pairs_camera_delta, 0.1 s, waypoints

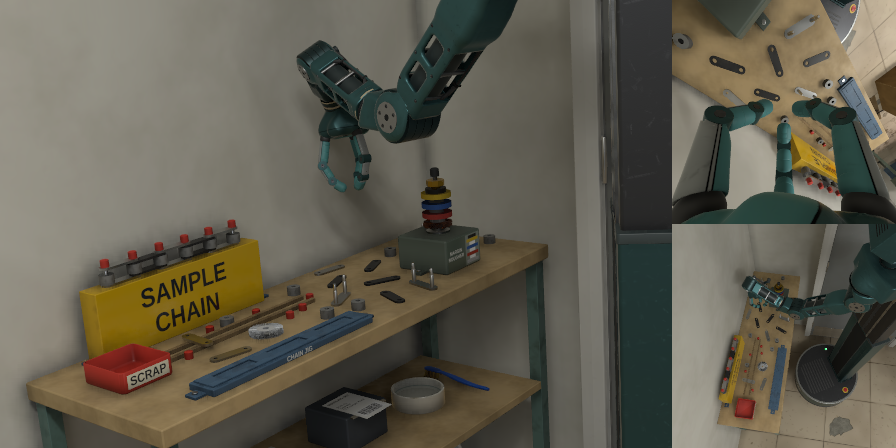R 32 -78 1944, 15 99 2, -44 8 -90, 26, tips 0 -24 152, 17 10 151, -17 10 151. Base. Camera 571, -8 -97 -23

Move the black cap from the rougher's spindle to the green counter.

position x=+28 y=-16 z=+16 rotation rx=+2.5 ry=+2.3 rz=+1.8 grip=-1 thumb thumb_x=+0 thumb_y=-2 thumb_z=+1 index index_x=+3 index_y=+1 index_z=+1 middle middle_x=-3 middle_y=+1 middle_z=+1 | base forward=+0 left=+0 turn_left=+0.0
